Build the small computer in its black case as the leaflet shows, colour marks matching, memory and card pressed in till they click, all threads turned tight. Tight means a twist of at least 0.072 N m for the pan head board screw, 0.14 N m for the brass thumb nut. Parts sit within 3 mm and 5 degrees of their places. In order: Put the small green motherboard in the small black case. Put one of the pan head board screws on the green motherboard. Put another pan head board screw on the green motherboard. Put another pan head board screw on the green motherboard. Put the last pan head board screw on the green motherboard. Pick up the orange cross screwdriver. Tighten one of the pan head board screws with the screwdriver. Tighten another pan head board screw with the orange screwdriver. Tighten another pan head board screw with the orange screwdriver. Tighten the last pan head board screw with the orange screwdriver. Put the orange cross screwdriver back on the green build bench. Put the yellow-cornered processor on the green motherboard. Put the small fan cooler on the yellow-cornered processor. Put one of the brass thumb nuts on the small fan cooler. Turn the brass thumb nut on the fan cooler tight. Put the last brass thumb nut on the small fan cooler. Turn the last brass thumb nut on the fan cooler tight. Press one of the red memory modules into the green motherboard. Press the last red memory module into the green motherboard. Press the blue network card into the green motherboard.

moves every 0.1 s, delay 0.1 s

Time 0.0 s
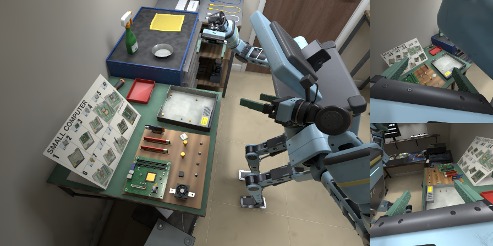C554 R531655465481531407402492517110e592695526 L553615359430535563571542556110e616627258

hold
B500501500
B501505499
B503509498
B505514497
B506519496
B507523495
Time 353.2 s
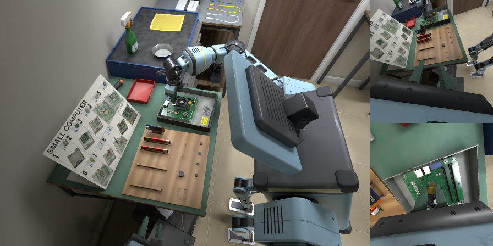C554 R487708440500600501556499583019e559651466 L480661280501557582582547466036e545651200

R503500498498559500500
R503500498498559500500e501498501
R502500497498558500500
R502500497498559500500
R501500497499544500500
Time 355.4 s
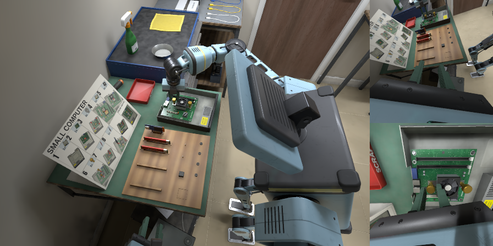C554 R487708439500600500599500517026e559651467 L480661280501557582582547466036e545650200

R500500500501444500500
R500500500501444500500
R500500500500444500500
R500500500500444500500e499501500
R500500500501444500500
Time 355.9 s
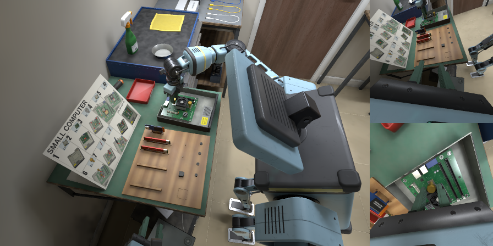C554 R487708439500600500534500594026e559652467 L480661280501557582582547466036e545650200

R500500500501443500500
R499499500500443500500
R500500500500444500500e500499500
R500500500501444500500
R500500500501444500500
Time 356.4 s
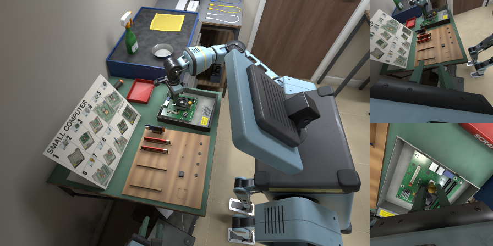C554 R487707439500600500434500576026e559652467 L480661280501557582582547466036e545650200

R500501500500443500500
R500500500500443500500
R500500500501444500500e500500500
R500500500501443500500
R500500500501443500500
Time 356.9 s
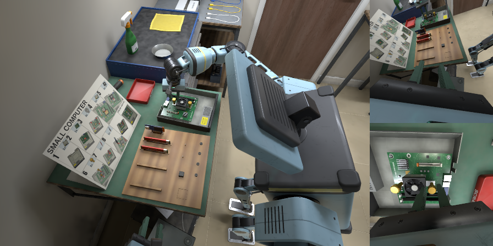C554 R487707439500600500402500479026e559653467 L480661280501557582582547466036e545650200

R500500500501444500500
R500500500500444500500e500499500
R500500500500443499500
R500500500501444500500
R500500500501449500500
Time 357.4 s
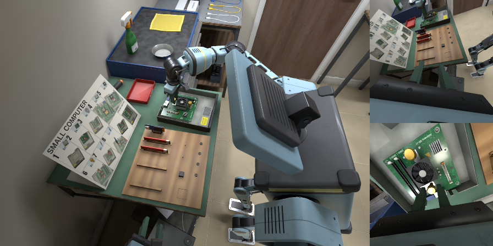C554 R487708439500600500471500404026e559654467 L480661280501557582582547466036e545650200

R500500500500470500500
R500500500500490500500
hold
hold
R500500500500500500474
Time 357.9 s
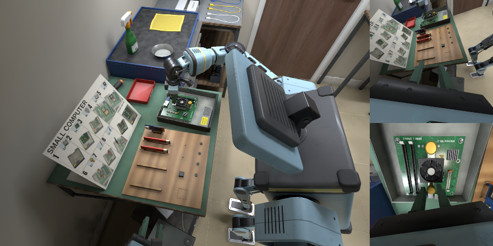C554 R487708439500600500497500400026e559654467 L480661280501557582582547466036e545650200

hold
hold
hold
R500500499500506500500
R500500499500527500500e501496500
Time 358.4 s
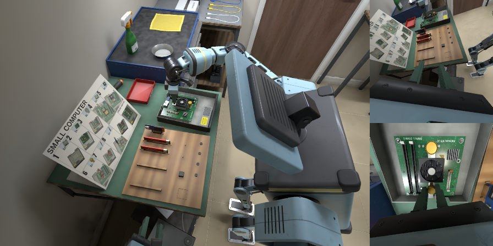C554 R487708440500600500494500400019e559654467 L480661280501557582582547466036e545650200

R500500499499548500500
R500500499499557500500
R500500500499559500500
R500500500499560501500e502497501
R500500500499559501500
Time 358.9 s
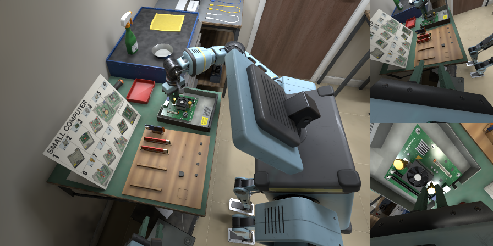C554 R487708439500600501412501452019e559653467 L480661280501557582582547466036e545650200

R500500500499559501500
R501500500499559501500
R501500500499559501500e502496501
R501500500499559501500
R502500500499559500500
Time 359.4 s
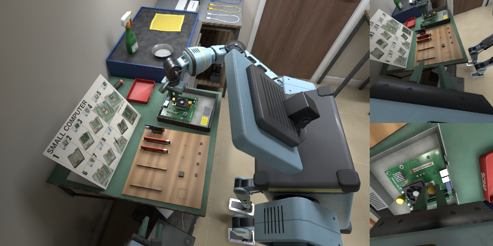C554 R487708439500600500418500557019e559652466 L480661280501557582582547466036e545650200

R502500500499559500500
R502500500499560500500
R502500500499560500500e500497500
R503500499499559499500
R503500499499559499500
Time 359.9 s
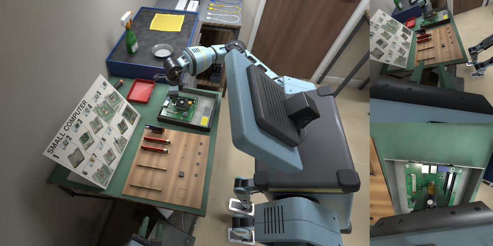C554 R487708440499600501515499599019e559651466 L480661280501557582582547466036e545650200

R503500499498559499500
R503499499498559500500e502497501
R502499498499559500500
R502499498499559500500
R502499498498560500500
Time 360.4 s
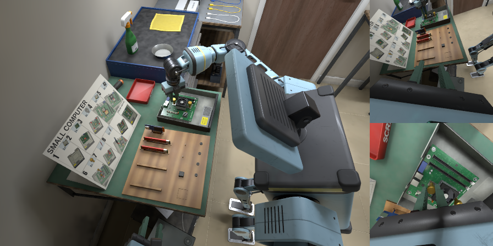C554 R487708440500600501595500530019e559651466 L480661280501557582582547466036e545650200

R502499498498553500500e500496500
R501499498499532500500
R501499498499511500500
hold
hold
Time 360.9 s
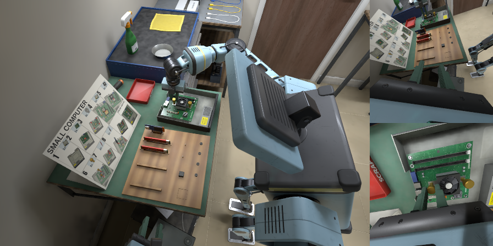C554 R487708440500600501598500479019e559650466 L480661280501557582582547466036e546650200

R500500500500500500500
hold
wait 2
R500500499500500500510
R500500499500500500507
hold
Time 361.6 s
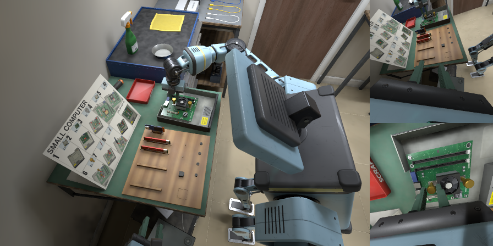C554 R487708440500600501598500479026e559650466 L480661280501557582582547466036e546650200

hold
R500500501500497500500
R501500500500480500500
R501499499500460500500
R501500499500448500500
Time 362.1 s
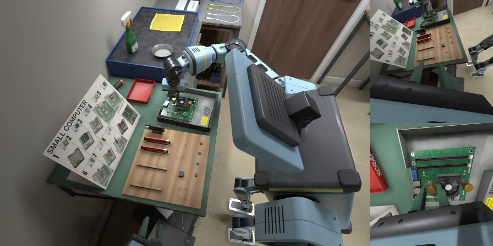C554 R487708439500600500600500510026e559650466 L480661280501557582582547466036e546650200

R500500500500444500500
R500500500501442500500e500499500
R500500500501442500500
R500499500501441500500
R500500500501441500500
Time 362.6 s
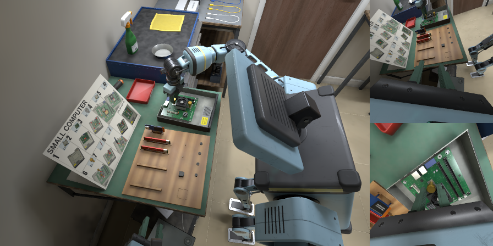C554 R487708439500600500538500592026e559651467 L480661280501557582582547466036e546650200

R500500500500441500500
R500500500500441500500e500498500
R499500500501440500500
R499500499501440500500
R500501500500441500500
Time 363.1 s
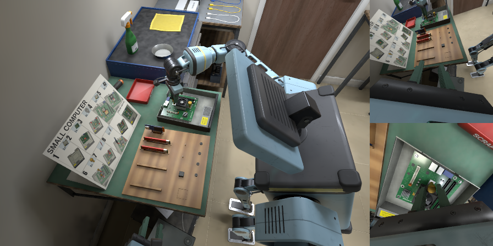C554 R487708439500600500434500575026e559652467 L480661280501557582582547466036e546650200

R500500501500441500500
R500500500501441500500
R500500500501441500500e500500500
R500500500501441500500
R500499500501441500500
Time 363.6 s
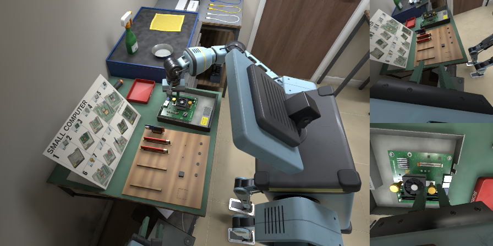C554 R487708439500600500403500474026e559653467 L480661280501557582582547466036e545650200

R501500500500441499500e500501500
R500500500500441500500
R500500500501441500500
R500500500501441500474e501498500
R500500500500457500500
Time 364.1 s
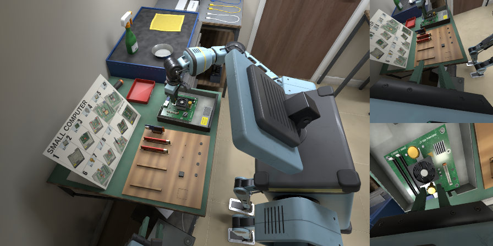C554 R487708439500600500480500402020e559654467 L480661280501557582582547466036e546650200

R499500500500480500500
hold
hold
R499500499500515500500
R499500499500536500500
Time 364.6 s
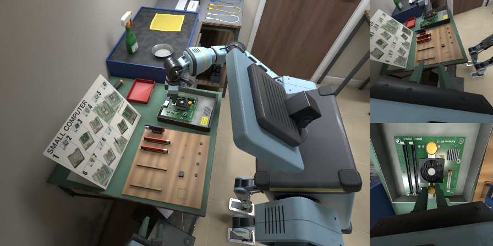C554 R487708440500600500489500401019e559654467 L480661280501557582582547466036e546649200

R499500499500536500500
R499500500500519500500
hold
hold
R499500500500523500500
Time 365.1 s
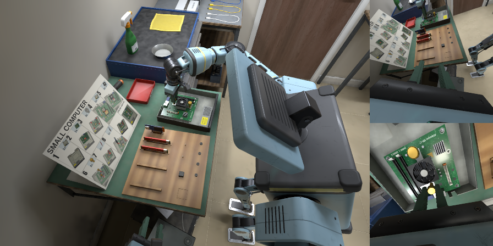C554 R487708439500600500459500409019e559654467 L480661280501557582582547466036e546649200

R499500500499546500500
R499499500499554501500e502497501
R500499500500555501500
R500499501500555501500
R500499501499554501500
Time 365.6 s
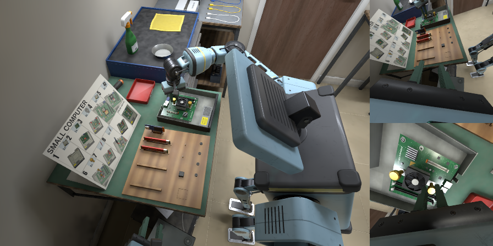C554 R487708439500600500402500479019e559653467 L480661280501557582582547466036e546650200

R500499501499554501500e502497501
R501499501499554500500
R501499501500554500500
R502499501500554500500
R502499501500554500500e500497500
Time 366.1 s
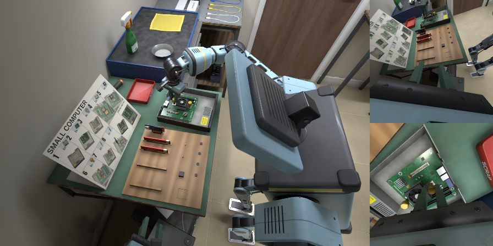C554 R487708439499600500431500572019e559653467 L479661280501557582582547466036e546650200

R502499500499553500500
R503499500499553499500
R503499500499554499500e501496500
R503499499499554499500
R503499499498553499500
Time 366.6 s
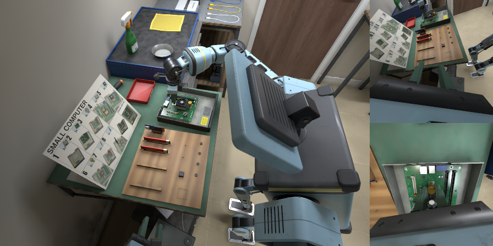C554 R487708440499600501524499597019e559651466 L479661280501557582582547466036e545650200

R503499499498554500500
R503499498498552500500
R503499498498543500500e502497501
R503499498498534500500
R502499498499529500500
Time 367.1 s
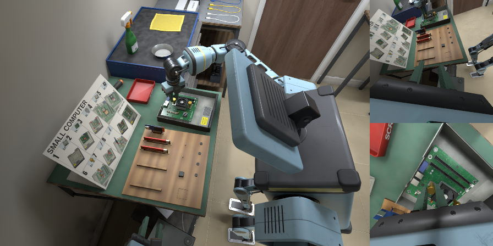C554 R487708440499600501589500545019e559651466 L480661280501557582582547466036e546650200

R502499498499528499500
R502499497499529500500
R502499498499529500500
R501499499499529500500
R501499500499527500500e500496500
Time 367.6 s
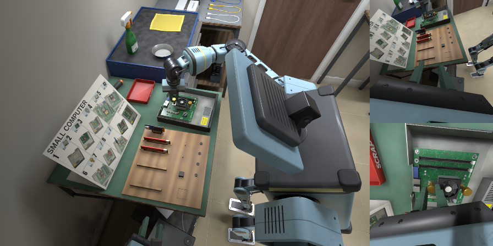C554 R487708439500600500600500495020e559651466 L480661280501557582582547466036e546650200

R501499500499517500500
hold
hold
hold
R501499500500501500511
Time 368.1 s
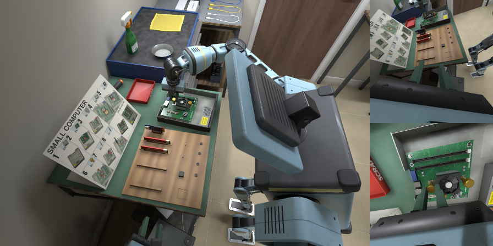C554 R487708439500600500598500480019e559650466 L480661280501557582582547466036e546650200

hold
hold
hold
hold
hold
R501494500
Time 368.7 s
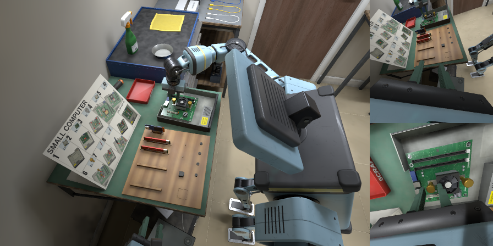C554 R487707439500600500598500479030e560650466 L480661280501557582582547466036e546650200

R500486499501499500500
R497479491501494501500
R494477481501487504497
R489486466503478507500
R486498455504471509500
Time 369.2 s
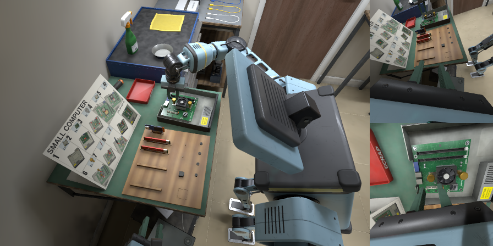C554 R485699431494600502600506499027e557646464 L480661280501557582582547466036e545650200

R484505450505467509500
R484505451507467510497e481498484
R485504450508468510500e481495482
R485503450509468509500
R484504451511469509500
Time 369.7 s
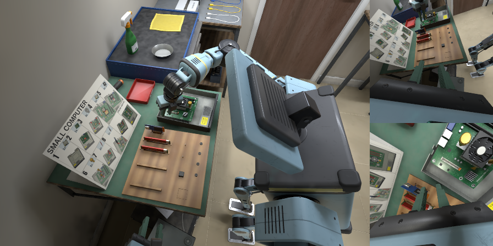C554 R477701404475597505580518558024e546645454 L480661280501557582582547466036e545650200

R484504450512469509497
R485504451513470508500
R485504452514470508500e478495467
R485507453514472508500e479496465
R487509458513475507500e482500468
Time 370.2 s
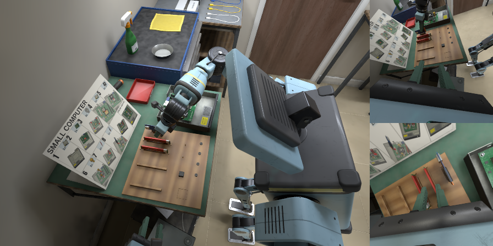C554 R468703377456589508532507594021e534644437 L480661280501557582582547466036e546650200

R492515472509484504500e488504478
R496518489504493502500
R499512497
R500503500
hold
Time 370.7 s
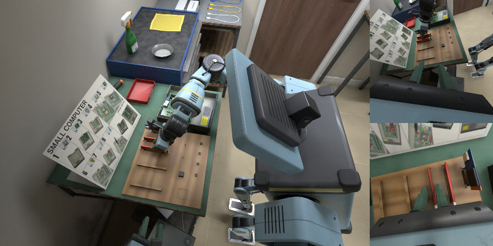C554 R466710370451587509517500599021e531646430 L480661280501557582582547466036e546650200

hold
R500500500500500500500
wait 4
R498504501500500500494
R496508502
R497511502
R499511501
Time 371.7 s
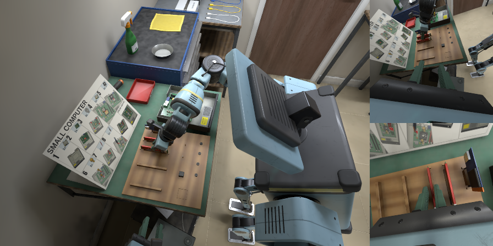C554 R465713370451587509517500599015e530648430 L480661280501557582582547466036e546650200

R500510500
R500508499
R500505500
R500503500
hold
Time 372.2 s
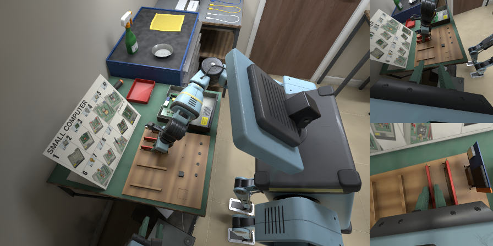C554 R465716370451587508517500599015e530650430 L480661280501557582582547466036e546650200

hold
R500500500500500500484
hold
hold
hold
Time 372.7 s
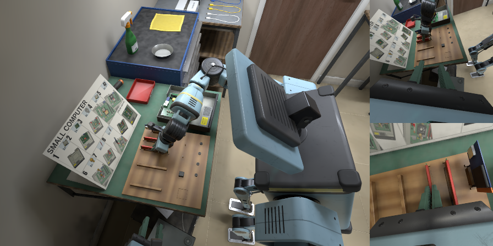C554 R465716370451587509517500599005e530650430 L480661280501557582582547466036e546650200

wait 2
R500489500
R500477501
R502467505
R505464511
R511471524500501500500e515481521
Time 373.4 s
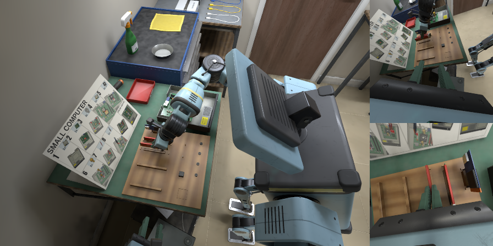C554 R466706372451587508517500599005e532644433 L480661280501557582582547466036e546650200

R516482538e522485532
R518491545500502500500
R519496547
R519498546501502500500
R519499546
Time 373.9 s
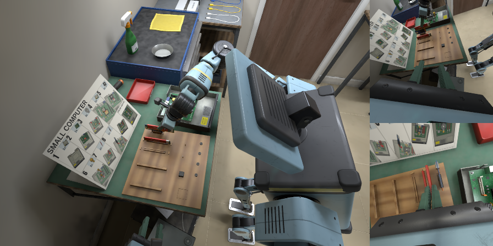C554 R474698393451586510519500598005e546641453 L480661280501557582582547466036e546650200

R519498546500501500500e535503533
R519498547500502500500e538503532
R519498546e538505528
R519499546e539506525
R519498546500502500500e541506523
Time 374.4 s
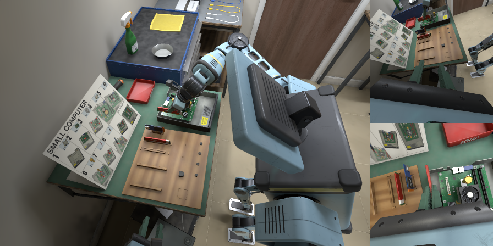C554 R485698418451586511522500598005e567643470 L480661280501557582582547466036e546650200

R519497546
R520499547501502499500
R519501545
R516514537500501500500
R511526528500501500500
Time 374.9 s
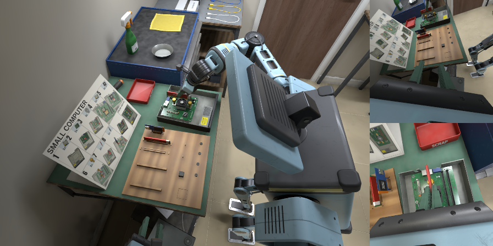C554 R495698443451586513524499597005e588650479 L480661280501557582582547466036e545650200

R506527516
R502522505
R500512500
R500504499
hold
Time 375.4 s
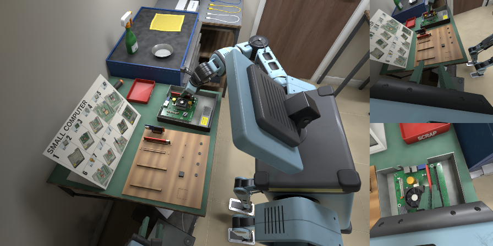C554 R497709449452587513525499597005e590654480 L480661280501557582582547466036e545650200

R500500500
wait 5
R500501500
R501502500500500499500e499497499
R501503500e499497499
R500503500
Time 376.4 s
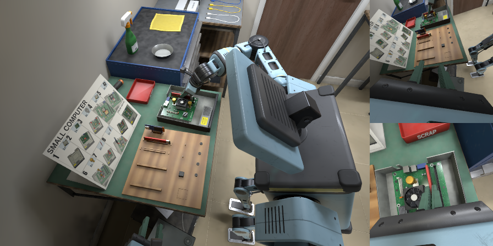C554 R497709449452587513525499597005e590653480 L480661280501557582582547466036e546649200

R500505500
R500503500
R500504500
R500505500
R500505500
